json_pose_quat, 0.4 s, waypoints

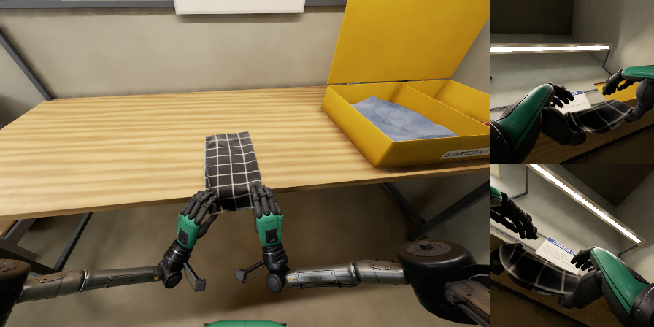R 473 -30 808, 97 24 -4, 4 0 100, 71, tips 15 5 125, 21 91 126, 4 89 125, -12 90 122, -27 87 110. L 452 93 806, 83 -56 -1, -1 1 -100, 71, tips 15 -5 125, 21 -91 125, 4 -90 125, -12 -88 122, -27 -91 108. Base. Head 0 36. Camera 151 0 1279, 72 0 -70, 0 -100 0
{"right": {"position": [0.473, -0.030, 0.808], "rotation": [0.423, 0.446, 0.568, 0.547], "gripper": 0.071, "thumb": [0.015, 0.005, 0.125], "index": [0.021, 0.091, 0.126], "middle": [0.004, 0.089, 0.125], "ring": [-0.012, 0.090, 0.122], "little": [-0.027, 0.087, 0.110]}, "left": {"position": [0.452, 0.093, 0.806], "rotation": [0.330, -0.332, 0.628, -0.622], "gripper": 0.071, "thumb": [0.015, -0.005, 0.125], "index": [0.021, -0.091, 0.125], "middle": [0.004, -0.090, 0.125], "ring": [-0.012, -0.088, 0.122], "little": [-0.027, -0.091, 0.108]}, "base": [0.000, 0.000, 0.000], "head": [0.000, 0.626]}

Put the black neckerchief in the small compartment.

{"right": {"position": [0.465, -0.032, 0.817], "rotation": [0.423, 0.446, 0.567, 0.548], "gripper": 0.059, "thumb": [0.015, 0.011, 0.125], "index": [0.021, 0.085, 0.126], "middle": [0.004, 0.081, 0.125], "ring": [-0.012, 0.083, 0.122], "little": [-0.028, 0.087, 0.109]}, "left": {"position": [0.445, 0.092, 0.816], "rotation": [0.331, -0.331, 0.627, -0.623], "gripper": 0.057, "thumb": [0.015, -0.011, 0.125], "index": [0.021, -0.082, 0.125], "middle": [0.004, -0.082, 0.125], "ring": [-0.012, -0.081, 0.122], "little": [-0.027, -0.083, 0.109]}, "base": [0.000, 0.000, 0.001]}
